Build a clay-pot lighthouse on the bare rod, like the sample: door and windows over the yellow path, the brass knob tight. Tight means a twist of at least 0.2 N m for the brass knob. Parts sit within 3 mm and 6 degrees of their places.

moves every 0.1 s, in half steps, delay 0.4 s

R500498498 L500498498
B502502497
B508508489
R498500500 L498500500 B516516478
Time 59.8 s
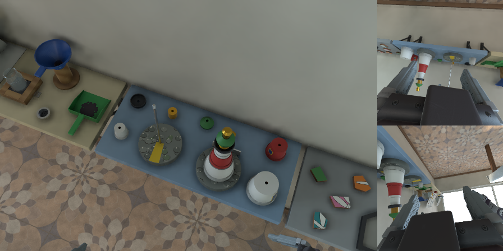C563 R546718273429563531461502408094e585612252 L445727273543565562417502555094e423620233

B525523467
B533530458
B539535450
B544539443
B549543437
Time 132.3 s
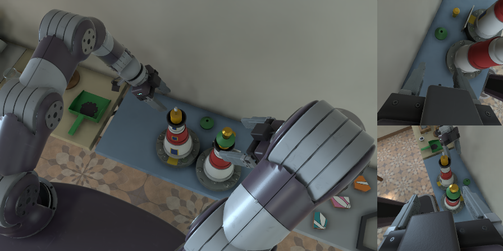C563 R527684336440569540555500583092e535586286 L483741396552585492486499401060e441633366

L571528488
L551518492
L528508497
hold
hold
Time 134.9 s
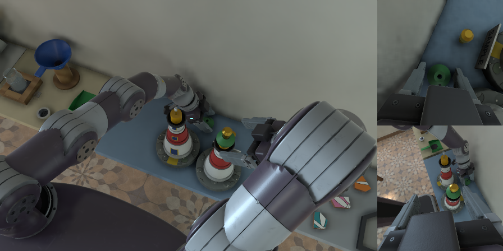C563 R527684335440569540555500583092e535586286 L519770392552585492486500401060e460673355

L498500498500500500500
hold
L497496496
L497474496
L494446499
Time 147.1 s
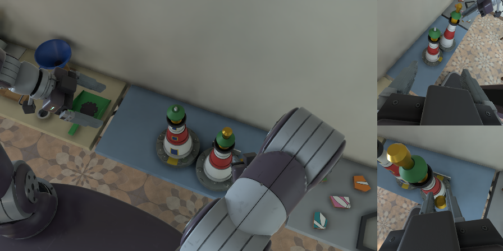C563 R535718335493579561599500511026e538605296 L445684358572569503505500400091e408581328

R430448558500496502500
R439452573500490502500
R442454582502486502500
R445456586502484502500
R445460586500484500500
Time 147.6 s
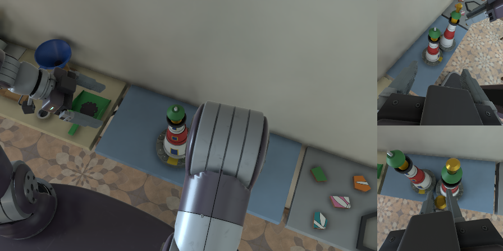C563 R514704337504579561600499494026e511592291 L445684358573569504505500400091e408581329

R447472583500486500500
R450486579502490500500
R459498565502492502500
R472504546
R486504523502496500500
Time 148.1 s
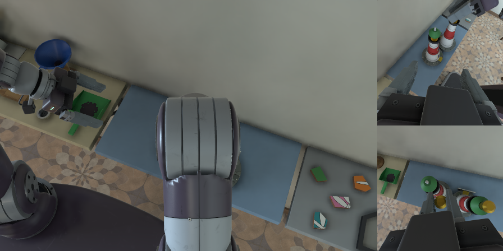C563 R499694359497579561600500505026e502587291 L445684358572569504505500400091e408581328

hold
R502498498
hold
hold
hold
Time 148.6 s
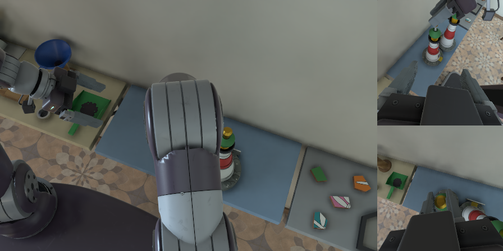C563 R490694371494579561599500510026e498590298 L445684358572569504505500400091e408581328

hold
R502498498
hold
R502498498
hold
R502498498
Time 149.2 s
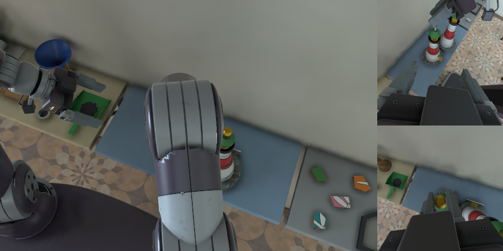C563 R491694371494579561599500510026e498590298 L445684358573569504505500400091e408581328

R501504496
R501516496
R501524496
R501524496
R501518496
R499508496
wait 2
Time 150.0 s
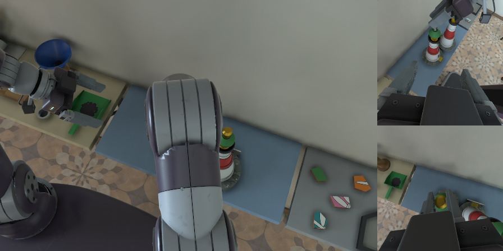C563 R491697371494579561599500510026e498592301 L445684358573569504505500400091e408581328

hold
R502506498500500500523
hold
R500500500500500500500
hold
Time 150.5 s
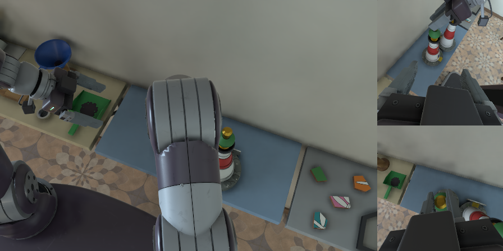C563 R491699371494578562599500510026e498593302 L445684358573569504505500400091e408581329

R501498496496500499500
R501498494487500498500
R501500494479500498500
R501502496471500497500
R501502496467500498500
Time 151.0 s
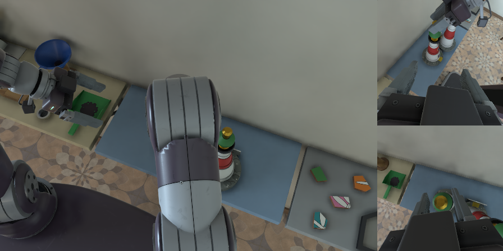C563 R491700371494579561599500510049e498594302 L445684358573569504505500400091e408581328

R501502494463500497500e497498529 Le500500498
R500502492463500497500
R500502492463500497500
R500500492463500497500
R502498491465500497500
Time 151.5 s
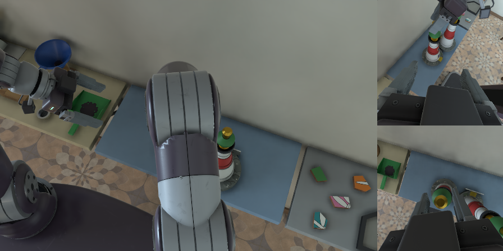C563 R491701370496591541599500510049e498593304 L445684358573569504505500400091e408581328

R502498491471500497500
R501498494477500498500
R501498494485500499500
hold
hold
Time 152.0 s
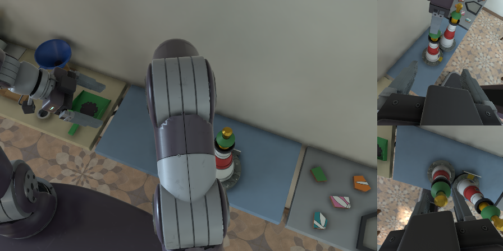C563 R491701369499600509599500510049e497596312 L445684358573569504505500400091e408581328

R502500498500500500500
hold
R502500498500500500487
R501502496
R503504495500500500470
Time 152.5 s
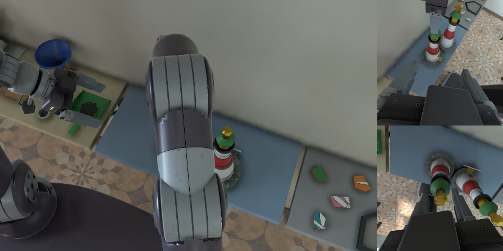C563 R491701368500600500599500510049e497599315 L445684358573569504505500400091e408581328

R501502496
hold
hold
R501502496500522500500
R501502496500560500500
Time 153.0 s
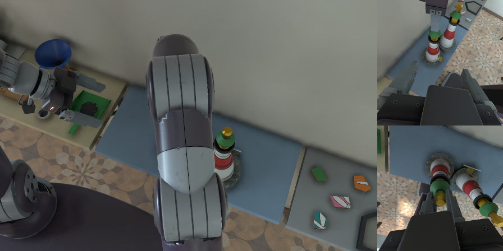C563 R491702368500600500599500510026e497599315 L445684358573569504505500400091e408581328

R501502496500588500500
R501502496500600500500
R501502496500602500500
R499502496500600500500
R499502496500600500500
R499502496500602500500
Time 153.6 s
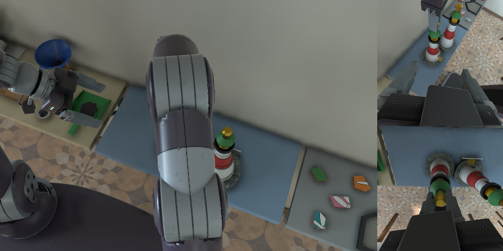C563 R491702368500600500596500474026e497599315 L445684358573569504505500400091e408581328

R499504496500602500500
R500504498498602500500
R498504498498600500500
R498504498500602500500
R498504498500602500500
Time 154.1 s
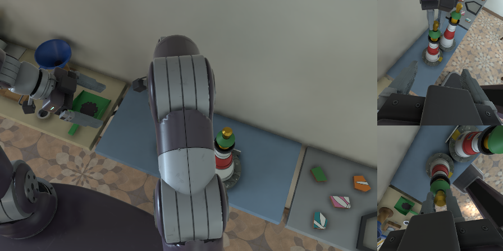C563 R492702368500600500538500408026e497599315 L445684358572569504505500400091e408581328

R498504500500600500500
R498504500500602500500
R500504500500602500500
R500504500500580500500
R500504502500540500500
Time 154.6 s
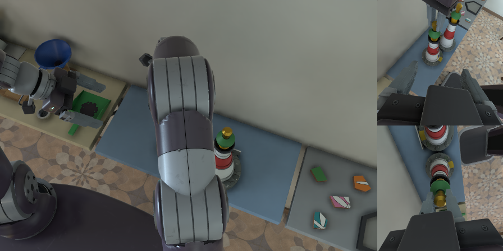C563 R492702367500600500450500414026e497600315 L445684358572569504505500400091e408581328

R500504502500512500510
hold
hold
hold
hold
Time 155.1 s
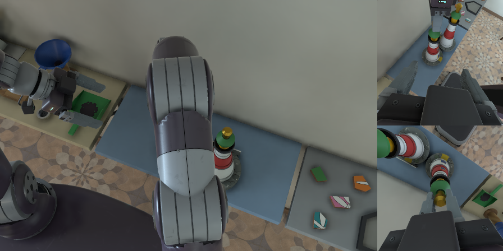C563 R491702367500600500405500469026e497600315 L445684357573569504505500400091e408581328

hold
hold
hold
hold
R502500498500454500500
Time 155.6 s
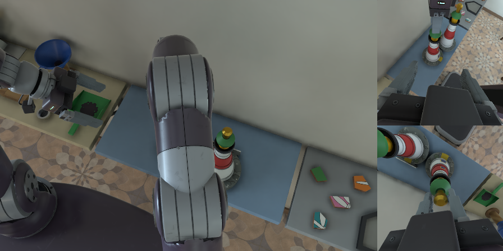C563 R491703368500600500405500470036e497600315 L445684358573569504505500400091e408581328

R501498496500408500500
R501498496500388500500
R501498496500388502500
R500498498500386502500
R502498498500386500500
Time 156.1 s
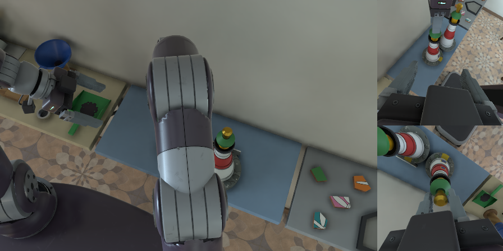C563 R491703368500600500409500459036e497600315 L445684358573569504505500400091e408581328

R502498498500386500500
R502498498500388500500
R502496498500388500500
R500496498500388502500
R500498498500388502500
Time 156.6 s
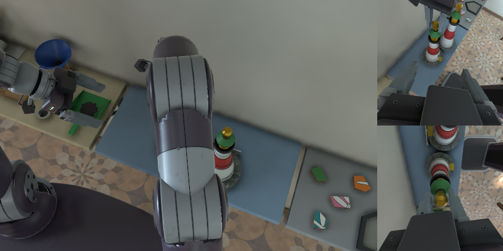C563 R491703368500600500489500401036e497600315 L445684358573569504505500400091e408581328

R501500496500388500500
R501498496502386500500
R502498498500386500500
R502498498500386500500
R502498498500386500500
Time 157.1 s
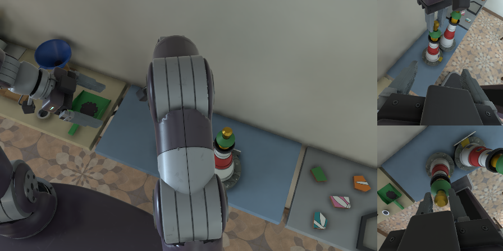C563 R491702368499600500580500439036e497600315 L445684358573569504505500400091e408581328

R501498496500388500500
R501498496500388500500
R502498498500388502500
R502498498500386502500
R502498498502386500500
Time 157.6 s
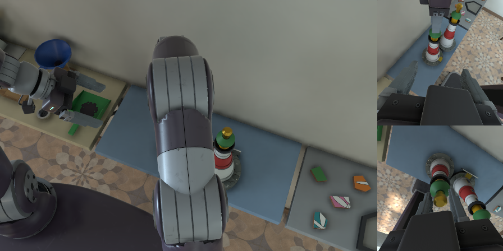C563 R491702368500600500592500538036e497600315 L445684358573569504505500400091e408581328

R501498496502386500500
R501498496500388500500
R502498498500388500500
R500498498502388500500
R500498498502386502500
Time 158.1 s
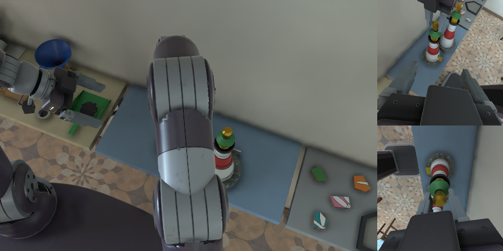C563 R491702368499600499525501597036e497600315 L445684358573569504505500400091e408581328

R502498498500386502500
R502496498500396500500
R502498498502432500500
hold
R501498496
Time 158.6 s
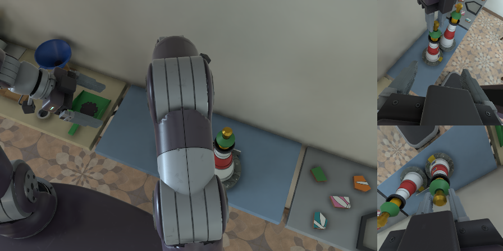C563 R491702368500600500422500563036e497600315 L445684358573569504505500400091e408581328

R501498496500500500477
hold
hold
hold
R502498498500508500500
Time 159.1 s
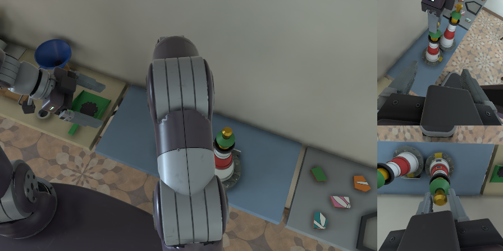C563 R491702368500600500402500518036e497600315 L445684358573569504505500400091e408581328

R502498498500546500500
R502498498500588500500
R502498498500610500500
R502498498500612500500
R500498498500614500500
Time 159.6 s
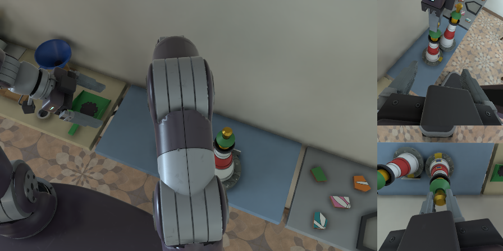C563 R491702368500600500403500523026e497600315 L445684358573569504505500400091e408581328

R500498498498614500500
R500498498498612500500
R500498498500612500500
R500498498500614500500
R500498498500612500500
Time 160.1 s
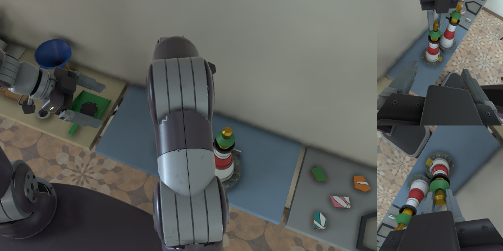C563 R491702368500600500466500594026e497600315 L445684358573569504505500400091e408581328

R500498500500612500500
R500498500500614500500
R500498500500614500500
R500498500500612500500
R502498500500614502500
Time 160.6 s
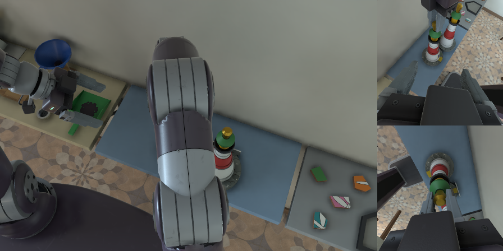C563 R491702368500600500563500578026e497600315 L445684358573569504505500400091e408581328

R502498498500614502500
R500498500500614500500e499496506 Le500500498
R500498500500612500500
R502498500500612500500
R502500498500614500500
